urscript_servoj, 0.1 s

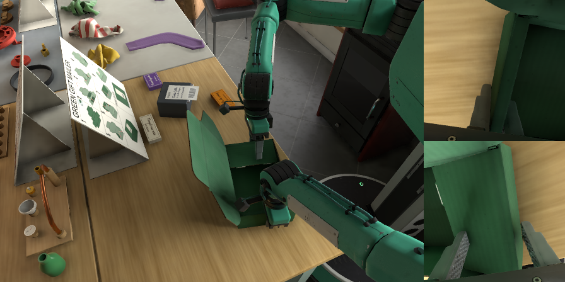R joints 86 35 -96 106 89 -70 72, 546 -73 74, 0 23 -97, -2 -97 -23, 65. L joints 98 33 -118 104 90 -65 69, 556 143 23, 1 0 -100, -2 -100 0, 9. Torso joints 591. Base. Camera 740 477 798, -7 -64 -77, -99 15 -3
servoj([1.5031, 0.6107, -1.6750, 1.8554, 1.5511, -1.2304, 1.2537]) # right
rq_move(104) # right
servoj([1.7022, 0.5723, -2.0553, 1.8186, 1.5658, -1.1394, 1.2053]) # left
rq_move(234) # left
set_torso([0.591])
set_base([0.000, 0.000, 0.0000])

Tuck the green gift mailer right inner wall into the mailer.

servoj([1.5560, 0.5121, -1.7556, 1.8096, 1.5338, -1.3317, 1.3173]) # right
servoj([1.7039, 0.5763, -2.0516, 1.8199, 1.5718, -1.1384, 1.2005]) # left
rq_move(240) # left
set_torso([0.589])
set_base([0.000, 0.000, -0.0002])
